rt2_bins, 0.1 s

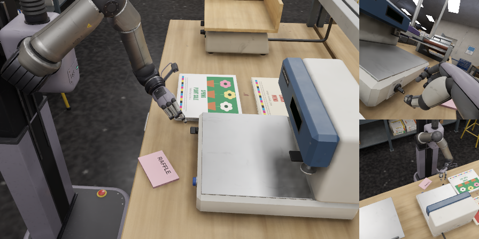R 471 -98 68, 60 -22 -77, 16 -91 39, 21, tips 13 16 105, 13 63 105, 5 37 62, -9 33 56. Camera 508 -892 683, -5 79 -62, 100 6 0

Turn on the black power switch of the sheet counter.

0 132 127 123 128 128 128 206 128 130 128 128 127 128 128 128 128 128 128 128
